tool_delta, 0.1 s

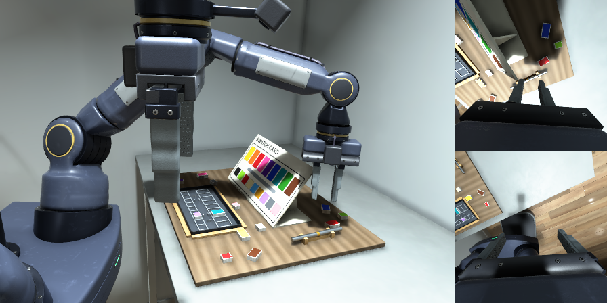R -47 118 317, 0 100 0, 1 0 -100, 110. L 219 301 649, -2 100 -7, 99 1 -17, 30. Base. Camera 406, 1 31 95, 100 -4 0

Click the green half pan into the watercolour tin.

R500500500 L534539509496497471500 B500500500
